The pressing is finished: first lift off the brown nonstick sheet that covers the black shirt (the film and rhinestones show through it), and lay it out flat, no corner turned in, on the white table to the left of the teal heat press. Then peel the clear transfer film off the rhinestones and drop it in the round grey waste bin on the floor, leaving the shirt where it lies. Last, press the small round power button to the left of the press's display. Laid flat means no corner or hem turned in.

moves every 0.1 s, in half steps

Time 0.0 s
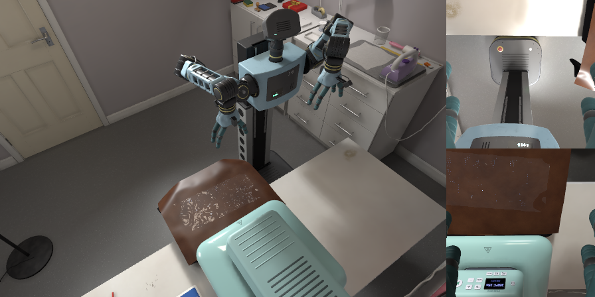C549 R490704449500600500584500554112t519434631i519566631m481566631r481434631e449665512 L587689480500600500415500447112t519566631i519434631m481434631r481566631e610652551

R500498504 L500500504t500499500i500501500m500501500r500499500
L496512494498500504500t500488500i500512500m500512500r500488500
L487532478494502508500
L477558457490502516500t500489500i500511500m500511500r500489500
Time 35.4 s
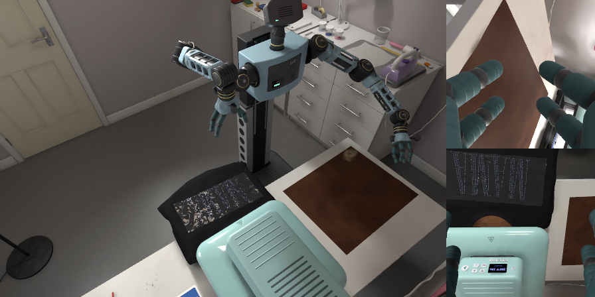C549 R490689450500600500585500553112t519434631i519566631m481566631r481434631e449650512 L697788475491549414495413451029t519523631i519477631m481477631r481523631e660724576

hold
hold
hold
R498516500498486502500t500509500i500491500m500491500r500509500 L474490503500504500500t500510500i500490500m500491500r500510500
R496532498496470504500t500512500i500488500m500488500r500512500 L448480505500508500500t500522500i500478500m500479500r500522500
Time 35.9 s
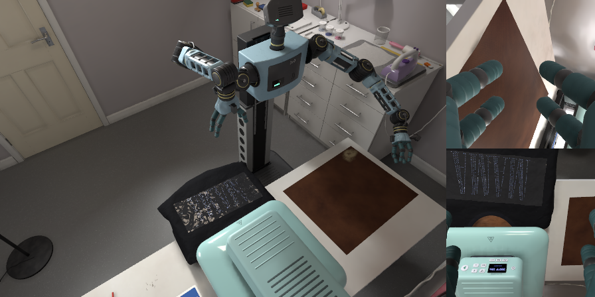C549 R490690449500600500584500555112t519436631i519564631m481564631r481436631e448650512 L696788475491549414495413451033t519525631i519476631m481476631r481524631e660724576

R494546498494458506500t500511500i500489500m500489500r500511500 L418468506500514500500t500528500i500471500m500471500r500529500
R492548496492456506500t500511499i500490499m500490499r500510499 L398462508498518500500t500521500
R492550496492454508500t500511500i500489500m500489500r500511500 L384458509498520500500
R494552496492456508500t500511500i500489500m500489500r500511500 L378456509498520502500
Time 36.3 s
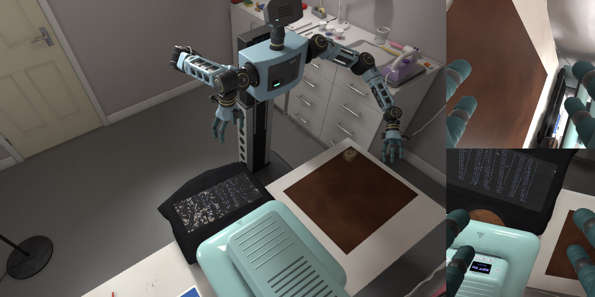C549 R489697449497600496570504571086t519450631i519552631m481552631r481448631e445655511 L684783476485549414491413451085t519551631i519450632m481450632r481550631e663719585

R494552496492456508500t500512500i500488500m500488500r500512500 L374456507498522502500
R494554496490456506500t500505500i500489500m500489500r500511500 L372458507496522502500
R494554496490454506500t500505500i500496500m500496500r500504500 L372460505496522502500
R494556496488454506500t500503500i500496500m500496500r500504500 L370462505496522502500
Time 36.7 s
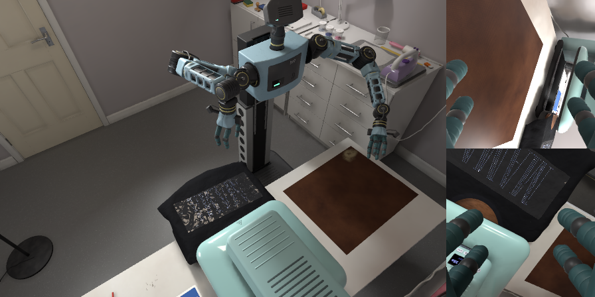C549 R488706447495599490549511587062t519461631i519539631m481539631r481461631e442660512 L662777477475548416486412454089t519553631i519447631m481447631r481553631e665715591

R494558496488456506500t500507499i500493499m500493499r500507499 L372466503496522502500
R492558494486456504500t500501500i500498500m500498500r500502500 L370470501498522502500
R492560494486456504500 L370472499498522502500
R492562494486456504500 L368474497498522502500
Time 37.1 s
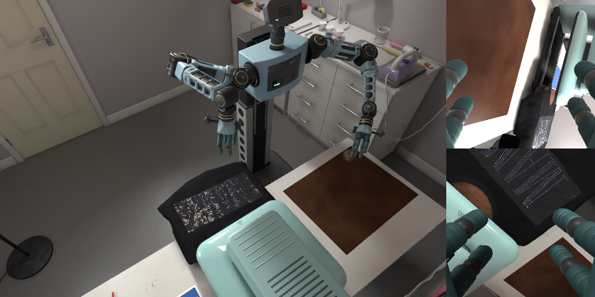C549 R487716446496598482524519595053t519465631i519535631m481535631r481465631e440663514 L641771477465547419481412457090t519553631i519447631m481447631r481553631e666711589

R494564496486456502500i500501500m500501500r500499500 L368480495496520502500
R494566496484456502500 L368484493496520504500
R494570494484456500500 L368490491496520504500
R494572494484458500500 L368492489496520504500
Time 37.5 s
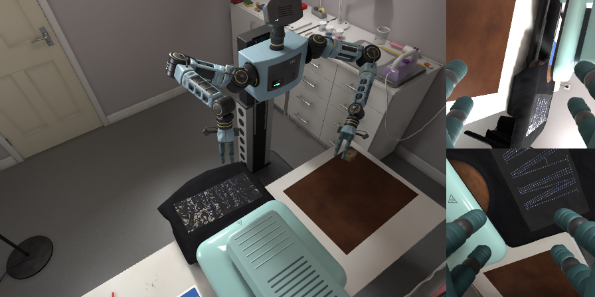C549 R486727444500596473499527596056t519464631i519536631m481536631r481464631e438665518 L618768475455545423477411461090t519553631i519447631m481447631r481553631e666709581

R494576494482458498500 L368496489496520502500
R494578494480458496500 L370500487496518502500
R496578494478460493500 L370502485496518504500
R496578494476462491500 L370506483496518504500
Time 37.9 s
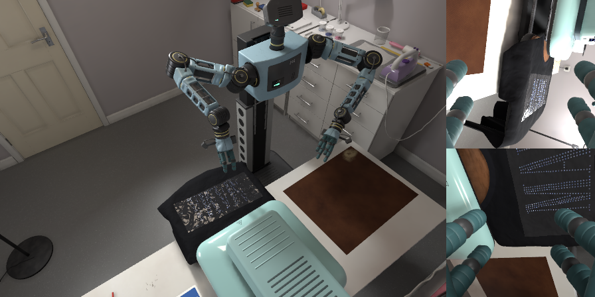C549 R485742442511592464473538589056t519464631i519536631m481536631r481464631e437667521 L593768472445542428475409467090t519553631i519447631m481447631r481553631e663709567

R496576494474464489500e492520508 L370508483496518504500e456528419
R496576494474464487500 L370510481496518504500
R496576494472466485500 L370510481496518504500
R498576494470468483500 L374512481496516504500
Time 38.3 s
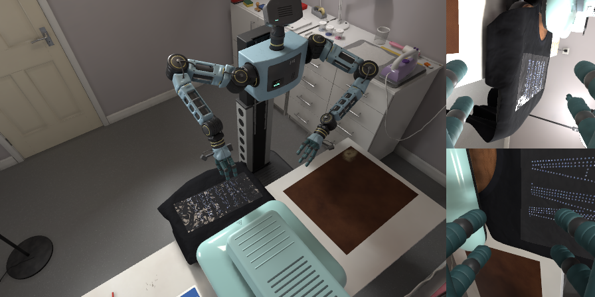C549 R485755440526585454459553574056t519464631i519536631m481536631r481464631e436670521 L571770469437539433473408472090t519553631i519447631m481447631r481553631e655713553

R498572496470472481500 L384512483494514504500
R496568496472476481500e486548488 L398510486496512504500
R490562496472480483500e475598525 L414508488496512504500
R490558494472482483500e473648563 L428506490496510504500
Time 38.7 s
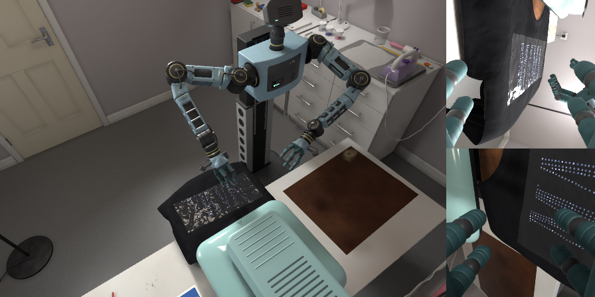C549 R485767438543573447456568558056t519464631i519536631m481536631r481464631e433678520 L552772465431536437473407476090t519553631i519447631m481447631r481553631e645719543

R502548498476482485500 L448506495
R510532502 L472502497
hold
L500500500
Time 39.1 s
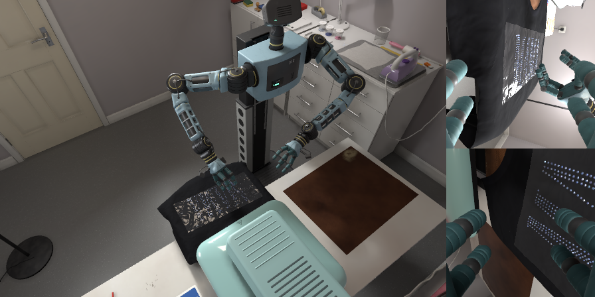C549 R485774438551564443457577548056t519464631i519536631m481536631r481464631e432697528 L546772464429535439474406478090t519553631i519447631m481447631r481553631e640722541

hold
hold
hold
hold
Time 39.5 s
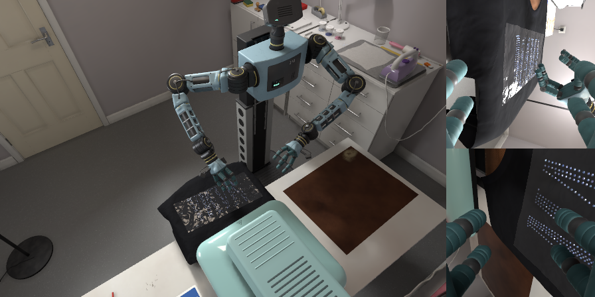C549 R485774438551564443456576547056t519464631i519536631m481536631r481464631e432697528 L546773464429534439474406478090t519553631i519447631m481447631r481553631e640722541

R502496504
R502496506
hold
R500498504
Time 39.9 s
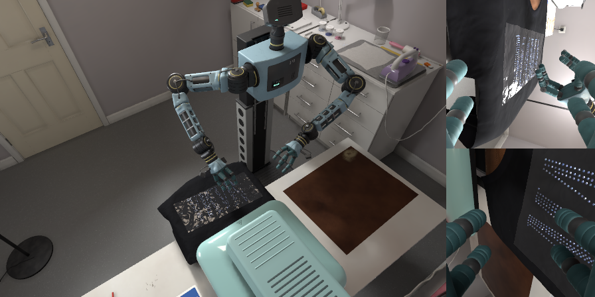C549 R485773438551564443456576547056t519464631i519536631m481536631r481464631e432697529 L546773464429534439474406478090t519553631i519447631m481447631r481553631e640722541

hold
hold
R502516502
R502532502
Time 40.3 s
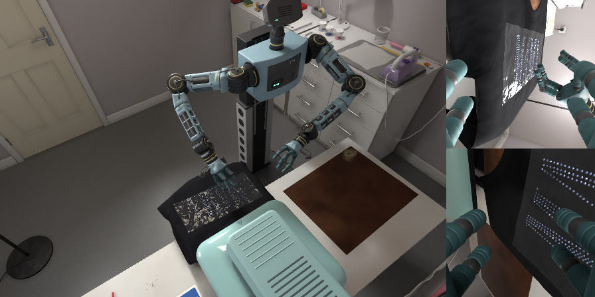C549 R485775438551565443456576547056t519464631i519536631m481536631r481464631e432697528 L546773464429534439474406478090t519553631i519447631m481447631r481553631e640722541

R502540500
R502538500
R502532502
R502526504500500500500
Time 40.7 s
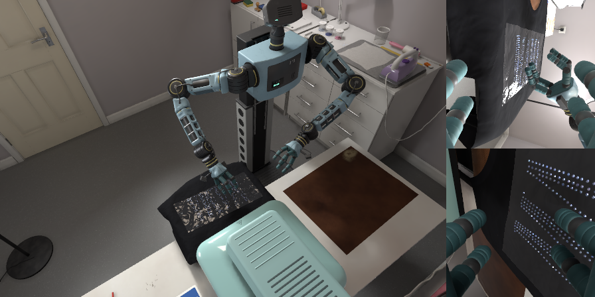C549 R486781438551564443457577547056t519464631i519536631m481536631r481464631e432702527 L546773464429534439474406478090t519553631i519447631m481447631r481553631e640722541

R502520502
R500516502
R500510502
hold
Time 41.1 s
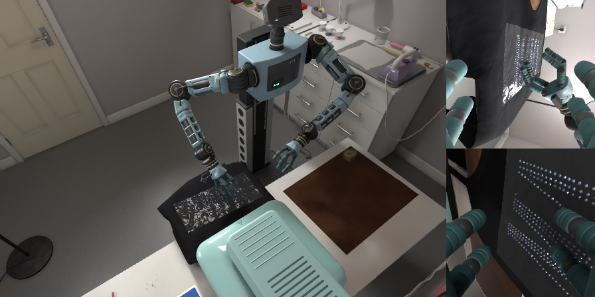C549 R486784438552564443457577547056t519464631i519536631m481536631r481464631e432704526 L546773464429534439474406478090t519553631i519447631m481447631r481553631e640722541

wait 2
R500504502
R500506502
R500506502
hold
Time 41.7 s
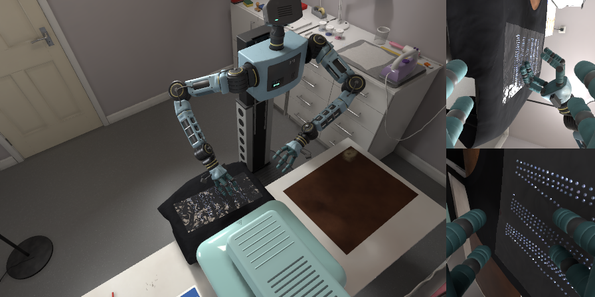C549 R486785438551564443456577547055t519464631i519535631m481535631r481464631e432705526 L546772464429534439474406478090t519553631i519447631m481447631r481553631e640722541

Rm500502500
Ri500503500m500503500
Ri500504500
Rm500504500
R504502502
R508502504i500505501m500505501
R516504506500500498500
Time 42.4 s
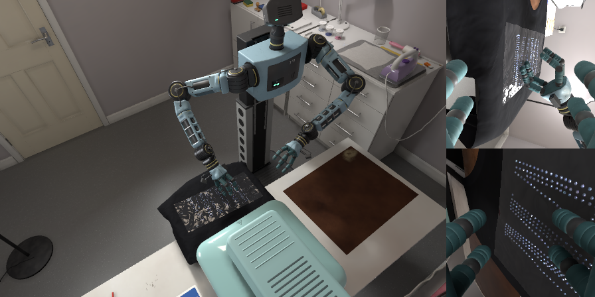C549 R486785438551564443456576547054t519464631i519534631m481534631r481464631e432705526 L546773464429534439474406478090t519553631i519447631m481447631r481553631e640722541

R526504509i500506501m500506501
R538502513
R548502515500500500500i500507501m500507501
R554502515i500508501m500508501
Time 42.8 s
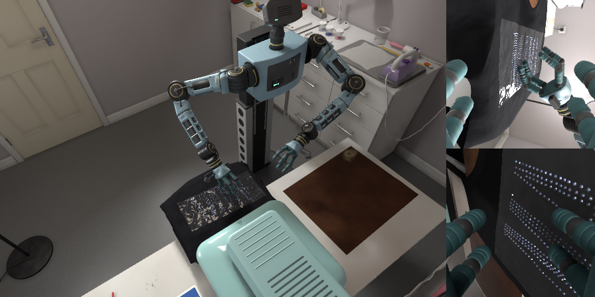C549 R490785439551564443456577547054t519464631i519534631m481534631r481464631e432701521 L546772464429534439474406478090t519553631i519447631m481447631r481553631e640722541

R558502517
R558502517i500508500m500508500
R552504517500500498500i500508500m500508500
R540504515m500509500
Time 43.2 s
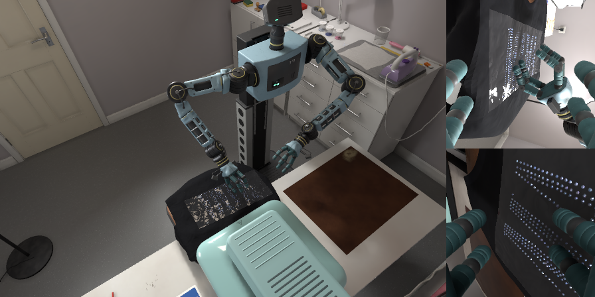C549 R499785442551565443456576547054t519464631i519534631m481534631r481464631e434693508 L546773464429534439474406478090t519553631i519447631m481447631r481553631e640722541

Ri500509500
Rm500510500
Ri500510500
R506504502m500511500
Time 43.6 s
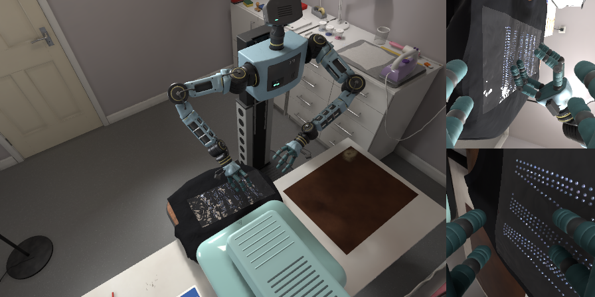C549 R501785443551564443456576547054t519464631i519534631m481534631r481464631e434692506 L546773464429534439474406478090t519553631i519447631m481447631r481553631e640722541

hold
Ri500510501m500511500
Ri500511501
Rm500512500
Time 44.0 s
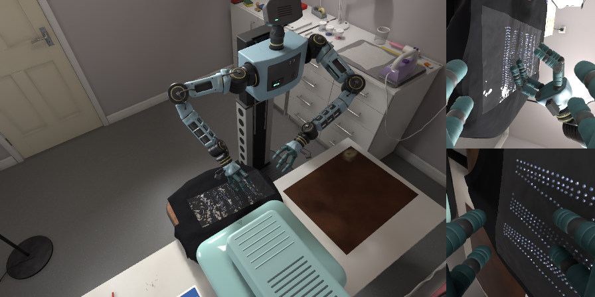C549 R501785442551564443456577547055t519464631i519535631m481534631r481464631e434692506 L546772464429534439474406478090t519553631i519447631m481447631r481553631e640722541

hold
Ri500511501m500512500
hold
Ri500512501m500513500
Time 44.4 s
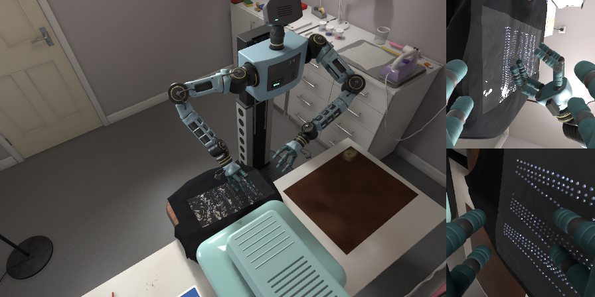C549 R501785442551564443456577547055t519464631i519535631m481535631r481464631e434692506 L546772464429534439474406478090t519553631i519447631m481447631r481553631e640722541

hold
hold
Rm500513500
Ri500512500m500514500
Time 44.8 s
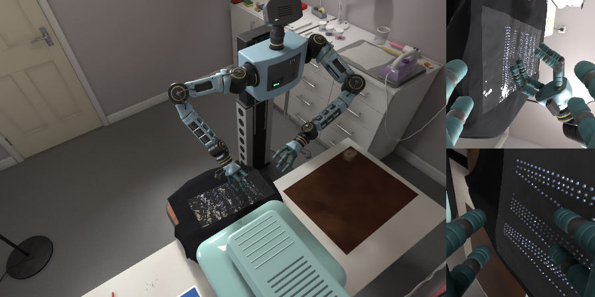C549 R501785442551564443456577547055t519464631i519535631m481535631r481464631e434692506 L546772464429534439474406478090t519553631i519447631m481447631r481553631e640722541

Ri500513500
hold
hold
Rm500514500
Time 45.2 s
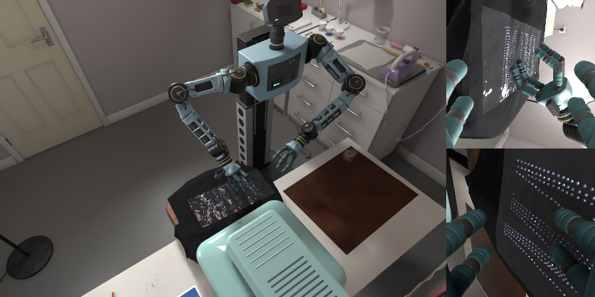C549 R501785442551564443456577547055t519464631i519535631m481535631r481464631e434692506 L546772464429534439474406478090t519553631i519447631m481447631r481553631e640722541

hold
Ri500513500m500515500
hold
hold
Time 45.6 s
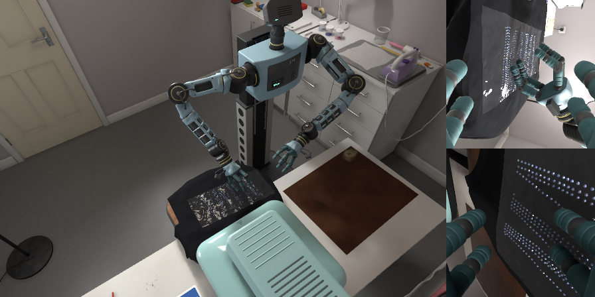C549 R501785442551564443456577547055t519464631i519536631m481535631r481464631e434692506 L546772464429534439474406478090t519553631i519447631m481447631r481553631e640722541

Ri500513500
Rm500515500
hold
Ri500514500 L498500500
L482504492498502502500
L464510483496502504500
Rm500515500 L451516477496502506500
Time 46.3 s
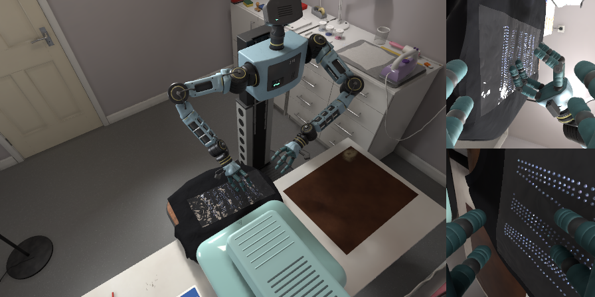C549 R501785442551564443456577547056t519464631i519536631m481536631r481464631e434692506 L543773463428533439474406479090t519553631i519447631m481447631r481553631e638725540

Rm500516500 L447520475
L449526475
L455534477
L468542485
